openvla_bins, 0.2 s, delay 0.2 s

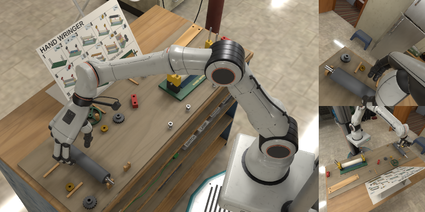R -277 155 1253, 0 63 78, -62 61 -49, 56, tips 22 28 177, 33 105 178, 9 105 178, -14 57 94, -30 56 84. Camera 1172, 1 -63 -78

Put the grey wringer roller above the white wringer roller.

130 136 136 128 128 128 103 128 129 128 128 128 128 128 127 128 128 128 128 128 128 128
